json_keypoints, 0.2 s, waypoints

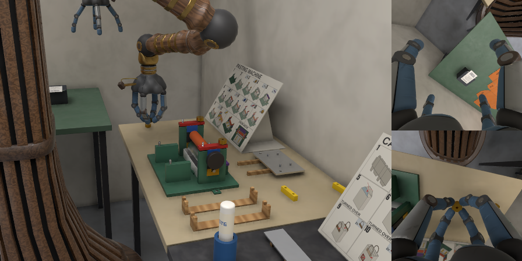R 340 104 102, 1 1 -100, 55 84 1, 21, tips 0 -21 178, 22 0 178, 0 20 178, -19 0 178. L 204 661 382, 0 0 -100, 0 -100 0, 195, tips 0 110 179, 110 0 179, 0 -110 179, -110 0 179. Base. Camera 51 -1338 605, 30 89 -35, 95 -31 2
{"right": {"points": [339.0, 103.5, 222.5, 328.4, 87.0, 102.3, 351.0, 121.5, 102.7], "thumb": [0.0, -20.7, 178.4], "index": [21.6, 0.3, 178.3], "middle": [-0.1, 20.2, 178.1], "ring": [-19.2, -0.1, 178.3]}, "left": {"points": [204.4, 661.4, 502.2, 204.1, 553.3, 382.6, 204.2, 768.7, 381.9], "thumb": [0.0, 109.7, 178.9], "index": [109.7, 0.0, 178.9], "middle": [0.0, -109.8, 178.8], "ring": [-109.8, 0.0, 178.8]}, "base": [0.0, 0.0, 0.000]}

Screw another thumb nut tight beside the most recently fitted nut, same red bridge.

{"right": {"points": [358.0, 67.4, 242.9, 352.2, 55.5, 122.9, 363.0, 79.6, 122.9], "thumb": [0.0, -13.4, 174.8], "index": [10.4, 0.3, 172.9], "middle": [-0.1, 9.3, 172.9], "ring": [-8.1, 0.0, 173.0]}, "left": {"points": [204.4, 661.1, 502.3, 204.0, 553.2, 382.5, 204.1, 768.6, 382.1]}, "base": [-0.1, 0.0, 0.000]}
